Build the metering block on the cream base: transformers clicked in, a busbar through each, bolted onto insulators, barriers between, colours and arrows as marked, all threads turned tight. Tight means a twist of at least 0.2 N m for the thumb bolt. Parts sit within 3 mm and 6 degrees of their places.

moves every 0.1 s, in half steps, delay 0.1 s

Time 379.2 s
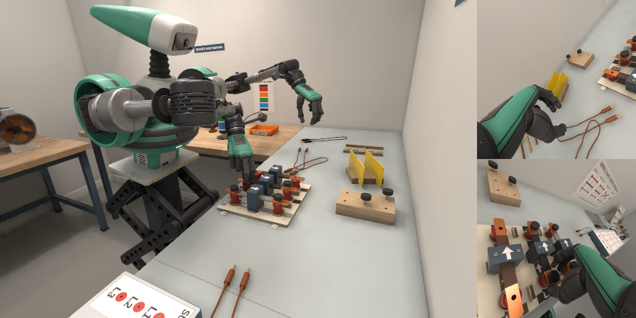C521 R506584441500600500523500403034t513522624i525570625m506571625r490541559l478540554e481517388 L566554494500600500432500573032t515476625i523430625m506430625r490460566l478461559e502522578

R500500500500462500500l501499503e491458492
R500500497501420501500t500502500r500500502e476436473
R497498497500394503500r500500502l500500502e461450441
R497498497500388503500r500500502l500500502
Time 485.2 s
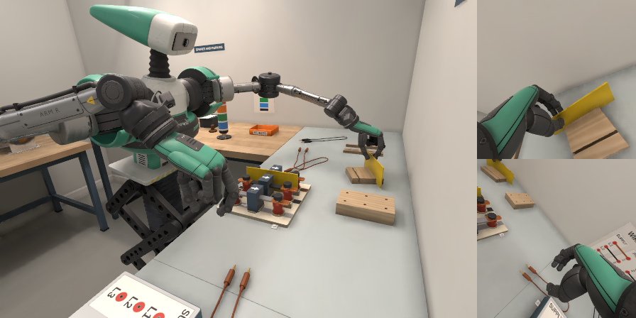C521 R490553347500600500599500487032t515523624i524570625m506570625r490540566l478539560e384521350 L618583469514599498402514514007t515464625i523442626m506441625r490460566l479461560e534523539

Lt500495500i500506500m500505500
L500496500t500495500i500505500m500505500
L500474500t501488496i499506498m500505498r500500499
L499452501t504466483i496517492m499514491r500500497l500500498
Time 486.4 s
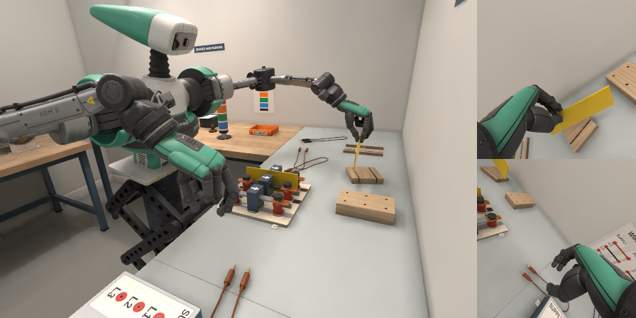C521 R490553347500600500599500487032t515523624i524570625m506570625r490540566l478539560e384521350 L600563460513599493414515548000t515457624i524447626m506446625r490460560l479460554e530517548

L388490442501568501500
L388488442500568503500l500499498
L386488441500568503500e500496500
L386488441499566501500i491531481r499499499e506494487
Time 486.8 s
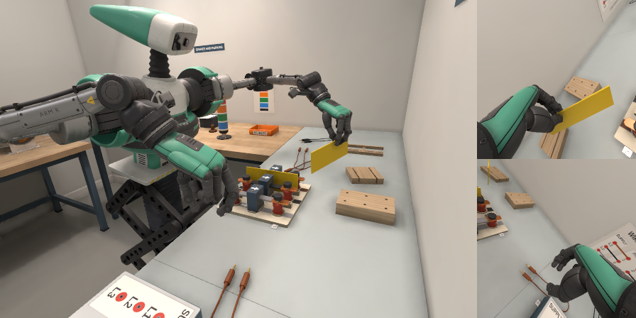C521 R490553347500600500599500487032t515523624i524570625m506570625r490540566l478539560e384521350 L577561448508599489445514582000t515457624i524447626m506446625r490459557l479460552e528518552

L388488440499566501500e512496478
L388488440499568501500
L386490441501568501500r500499499l500499499
L386490441501568501500
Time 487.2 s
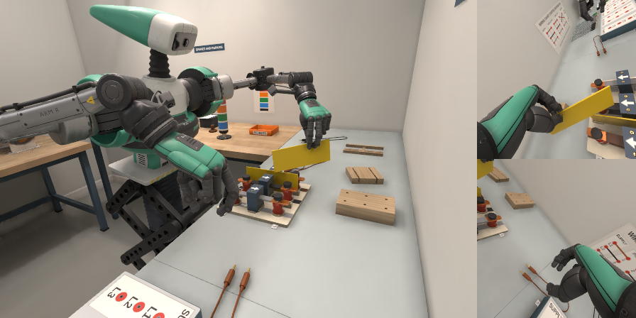C521 R490553347500600500599500487032t515523624i524570625m506570625r490540566l478539560e384521350 L554559436503599486488514598000t515457624i524447626m506446625r490458557l478459551e530517549

L388488440500568503500
L392490441500564503500e526504429
L410506451499552501500e519506439
L434522465499540501500
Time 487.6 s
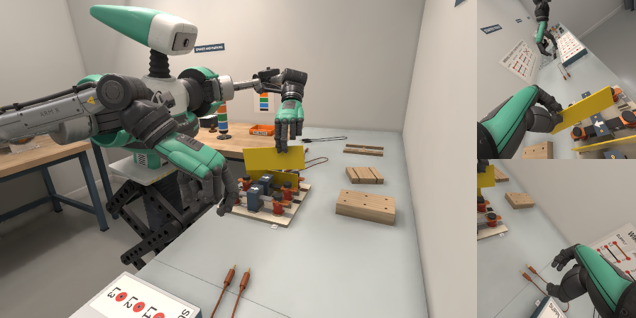C521 R490553347500600500599500487032t515523624i524570625m506570625r490540566l478539560e384522350 L531557424496599487533513593000t515457624i524447626m506446625r490458556l478458551e535518537

L464536481499524501500
L484540491
L494526497
hold
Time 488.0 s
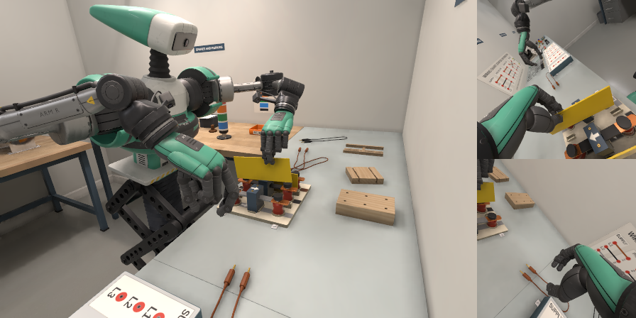C521 R490553347500600500599500487032t515523624i524570625m506570625r490540566l478539560e384521350 L524564421494599487546514588000t515457624i524447626m506446625r490458556l478458551e537521529

L499500501500500500500
hold
L500502500
L503514500500498503500
L501528501
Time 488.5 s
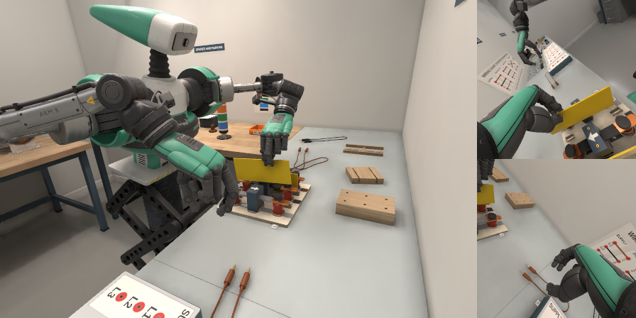C521 R490553347500600500599500487032t515523624i524570625m506570625r490540566l478539560e384521350 L524564421494599487546514588000t515457624i524447626m506446625r490458556l478458551e537522529

L503538503500498506500
L503542503499498507500
L503538503499496504500e499514504
L501532501497496503500e499508504
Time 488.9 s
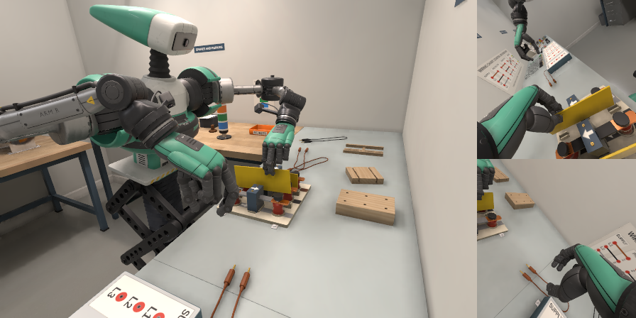C521 R490553347500600500599500487032t515523624i524570625m506570625r490540566l478539560e384521350 L524573421490599487544516588000t515457624i524447626m506446625r490458556l478458551e536526530

L501520501499498501500
L500512500
L499504499
L496500496500498500500
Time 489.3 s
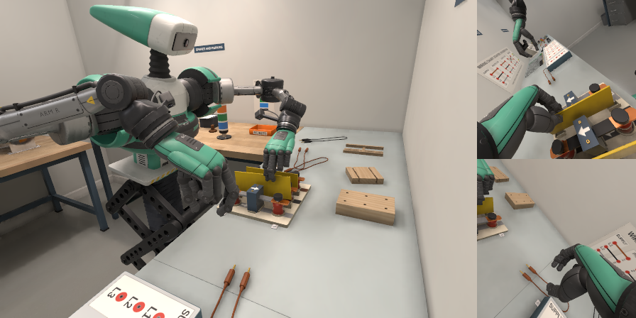C521 R490553347500600500599500487032t515523624i524570625m506570625r490540566l478539560e384522350 L525577421490599486543517589000t515457624i524447626m506446625r490458556l478458551e536527531

L500500503500502500500
L505500507500504500500
L500500500500500500500
L494500489500494500500
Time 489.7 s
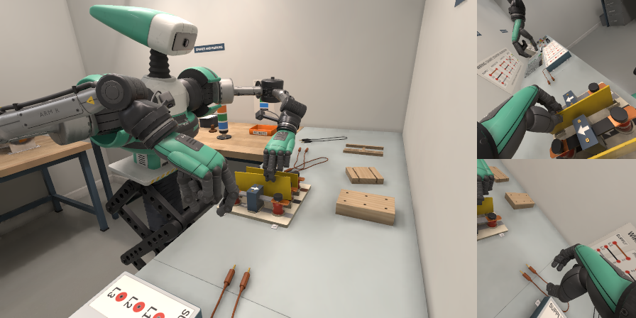C521 R490553347500600500599500487032t515523624i524570625m506570625r490540566l478539560e384522350 L525577421489599486544517588000t515457624i524447626m506446625r490458556l478458551e536528531

hold
L499500499500500500500
L505500510500504500500
L506502514500506500500
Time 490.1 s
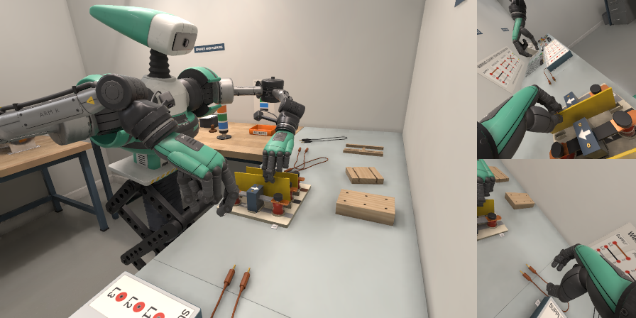C521 R490553347500600500599500487032t515523624i524570625m506570625r490540566l478539560e384522350 L524577420490599486542517589000t515457624i524447626m506446625r490458556l478458551e536527530

L505506507500502500500
L499508499t511449460i491532480r500499500
L497506495500498500500
hold
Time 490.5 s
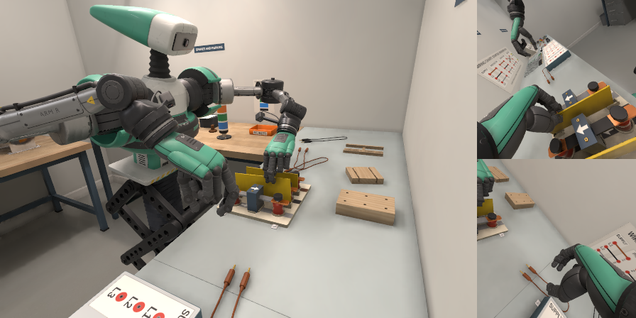C521 R490553347500600500599500487032t515523624i524570625m506570625r490540566l478539560e384522350 L525578421489599487543517589000t515458624i524447626m506446625r490457556l478458551e536528531

hold
hold
L493500505501500499500
L488502508503498497500
L490502508
